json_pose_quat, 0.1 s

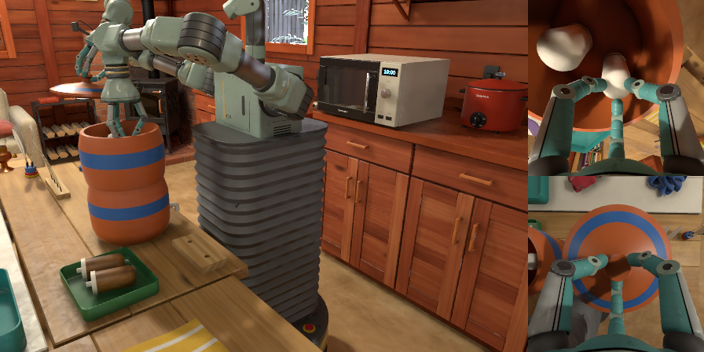R 475 -295 429, 54 2 -84, -39 -88 -27, 28, tips 0 -21 145, 21 13 146, -17 11 145. L 475 41 302, 0 7 -100, -92 39 2, 29, tips 0 21 146, 18 -12 145, -22 -10 146. Base. Camera 794 1104 579, -55 -76 -35, -81 59 0
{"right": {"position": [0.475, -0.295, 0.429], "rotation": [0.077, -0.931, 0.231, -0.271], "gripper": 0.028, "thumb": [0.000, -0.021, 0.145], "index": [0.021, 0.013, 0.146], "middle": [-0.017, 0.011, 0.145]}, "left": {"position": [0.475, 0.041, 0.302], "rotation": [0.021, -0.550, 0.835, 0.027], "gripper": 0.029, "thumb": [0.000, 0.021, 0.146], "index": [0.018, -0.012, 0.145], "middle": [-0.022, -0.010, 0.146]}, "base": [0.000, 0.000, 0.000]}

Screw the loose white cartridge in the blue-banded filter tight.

{"right": {"position": [0.475, -0.295, 0.430], "gripper": 0.013, "thumb": [0.001, 0.003, 0.133], "index": [-0.021, -0.008, 0.112], "middle": [0.023, -0.008, 0.110]}, "left": {"position": [0.475, 0.042, 0.307], "rotation": [0.020, -0.566, 0.824, 0.033], "gripper": 0.026, "thumb": [0.000, 0.022, 0.146], "index": [0.019, -0.011, 0.146], "middle": [-0.020, -0.011, 0.145]}}
